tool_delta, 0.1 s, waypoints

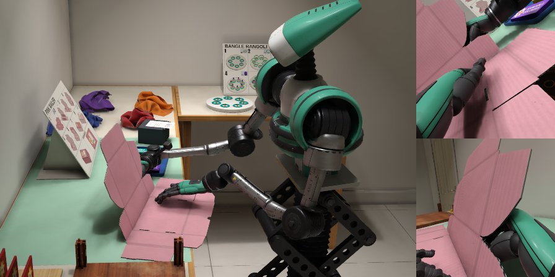R -226 839 1763, 10 51 -86, -74 -54 -41, 0, tips 12 41 122, 22 49 125, 4 51 126, -13 51 122, -28 53 109. L -68 906 1755, -32 95 5, 93 32 -17, 8, tips 55 -104 74, 21 -121 116, 2 -132 120, -14 -119 117, -40 -123 85. Base. Camera 1688, 1 35 94, 100 -3 0

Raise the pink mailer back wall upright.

R490497482500500500501t502498501i500500500m500499499r500500500l500500500 L499506507493501501510t501500500i503485488m503478481r497479486l500500500 B500501500
